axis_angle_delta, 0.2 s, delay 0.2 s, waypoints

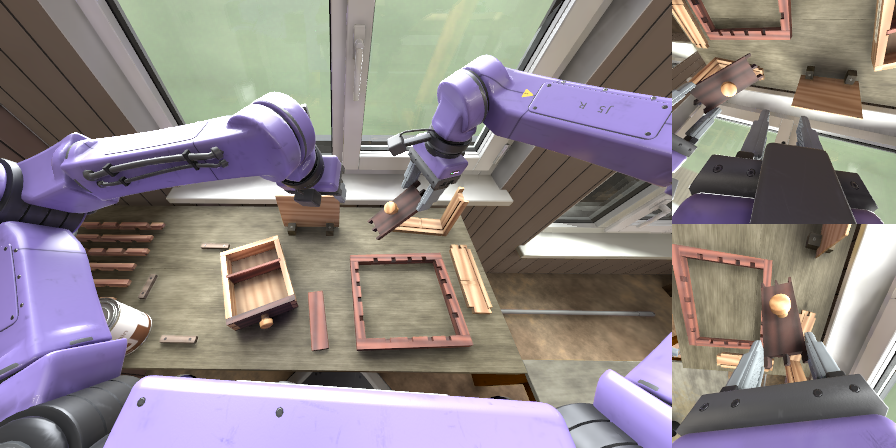R 484 -152 234, 7 7 -99, 92 39 9, 57. L 443 35 264, 45 -25 -85, 19 96 -19, 41. Base. Head 3 53. Camera 125 5 584, 61 3 -79, 6 -100 0

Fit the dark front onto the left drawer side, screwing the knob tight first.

right position: 4.1 1.5 -2.9; rotation: -0.85 -0.05 -0.53 20.7; gripper: 4.7
left position: 0.6 1.1 -0.3; rotation: 0.02 0.64 0.77 0.4
base: 0.0 0.0 0.0
head: 0.3 0.0
